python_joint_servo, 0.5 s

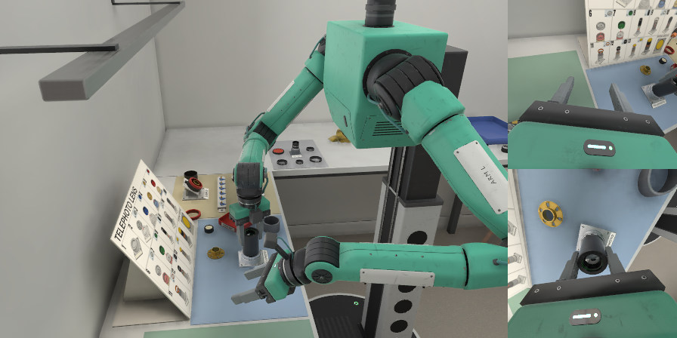R joints 41 4 -78 94 -139 98 147, 408 102 80, 0 0 -100, -91 -41 0, 49. L joints -34 47 8 122 -125 30 -14, 446 375 149, 74 -35 -58, -42 -91 0, 70. Torso joints 817. Base. Camera 482 1046 776, -8 -89 -44, -100 10 -1
right.servo_j([0.710, 0.078, -1.359, 1.649, -2.426, 1.707, 2.562])
right.gripper.move(0.049)
left.servo_j([-0.593, 0.829, 0.143, 2.130, -2.182, 0.526, -0.243])
left.gripper.move(0.070)
torso.move(0.817)
base.move(0.000, 0.000, 0.000)

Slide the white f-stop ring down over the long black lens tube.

right.servo_j([0.706, 0.076, -1.354, 1.647, -2.429, 1.711, 2.584])
right.gripper.move(0.066)
